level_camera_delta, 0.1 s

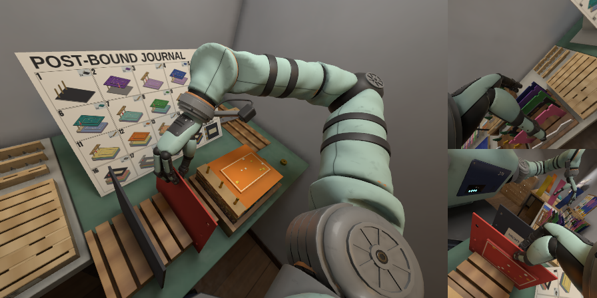R -28 261 174, 12 97 -22, -70 -8 -71, 0, tips 13 35 104, 15 45 105, 5 45 105. L -386 178 -73, 0 100 0, 68 0 -73, 81, tips 13 10 103, 18 -89 104, 3 -90 105. Base. Head -44 31. Camera 412, 16 69 71, 98 -22 0

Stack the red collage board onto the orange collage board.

R502463502500500500500t504522489i501487494m500492496 L500500500 B500500500
